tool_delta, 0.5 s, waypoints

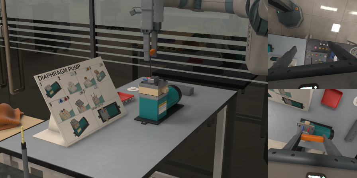R 75 359 1666, 0 100 0, 40 0 92, 79. L 46 108 902, 0 100 0, -24 0 -97, 128. Base. Camera 640, 0 30 96, 100 0 0

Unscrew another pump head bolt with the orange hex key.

R500500501500500355490 L500500500500500500500 B500500500
